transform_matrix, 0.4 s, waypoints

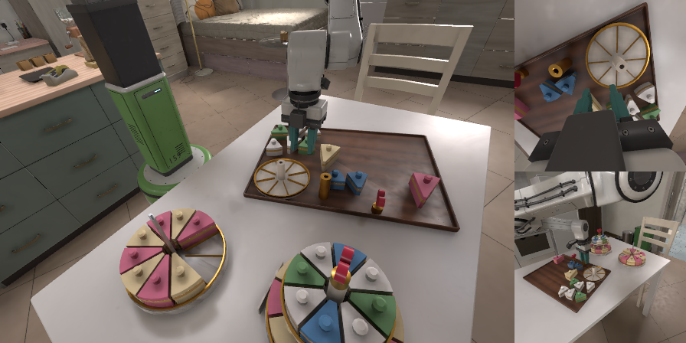R 657 1 117, 0 0 -100, -99 -14 0, 34. Base. Camera 894 -450 484, -50 56 -66, 80 60 -10
matrix: 0.141 -0.990 -0.003 0.657 -0.990 -0.141 -0.002 0.001 0.002 0.003 -1.000 0.117; gripper: 0.034
base: 0.000 0.000 0.000

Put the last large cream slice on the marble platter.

matrix: 0.204 -0.979 -0.001 0.690 -0.979 -0.204 0.003 0.103 -0.003 0.000 -1.000 0.096
